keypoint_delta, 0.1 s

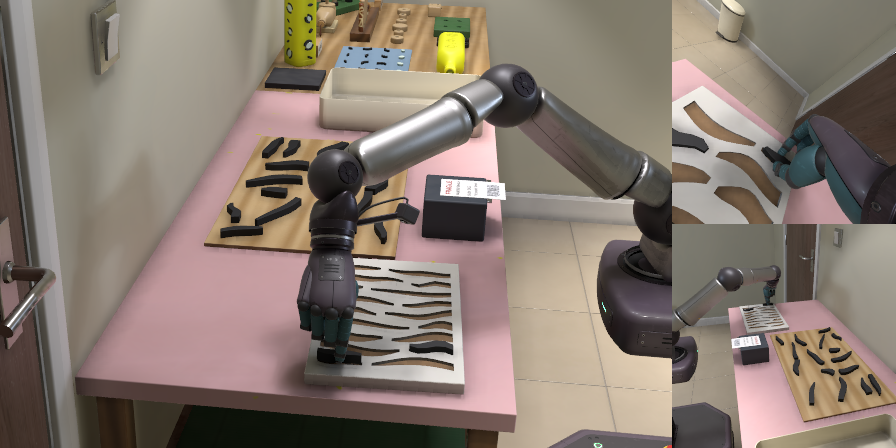R 20 736 1166, 0 100 2, -5 2 -100, 3, tips 15 33 124, 16 57 125, 7 45 63, -10 42 56, -22 41 51. Base. Camera 774, 1 42 91, 100 -2 0

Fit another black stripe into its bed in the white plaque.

R500508500500500495501500504t501508498i501493498m500500500r500500500l501500500
